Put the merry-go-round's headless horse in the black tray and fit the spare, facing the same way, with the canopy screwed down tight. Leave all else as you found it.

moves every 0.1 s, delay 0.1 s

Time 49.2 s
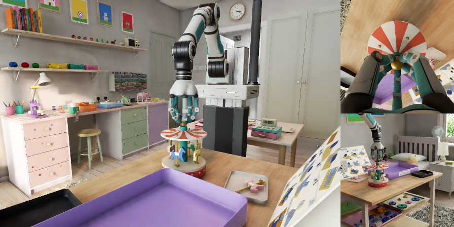C509 R513537449500600500568500427021t500481646i518495646m511515646r489515646l482495646e546422524

R498502499500448500500
R498502499500448500500
R498502498500448500500
R498502498500448500500
R498502499500448500500
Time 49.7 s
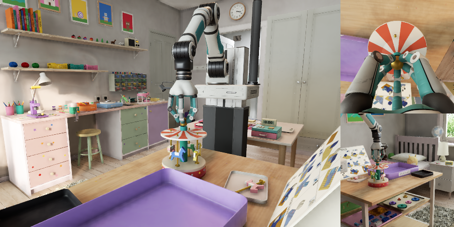C509 R513537449500600500599500515021t500481646i518495646m511515646r489515646l482495646e546423524

R498502499500451500500
R498502499500469500500
hold
hold
hold
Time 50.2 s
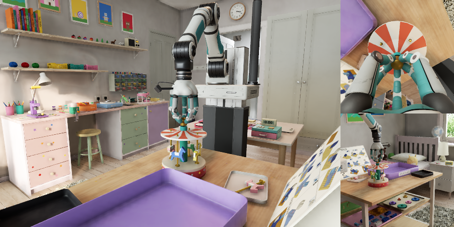C509 R513537449500600500569500573021t500481646i518495646m511515646r489515646l482495646e546422524

R498500499
R498499499
R498497499
R498495499
R498494498
R499495498
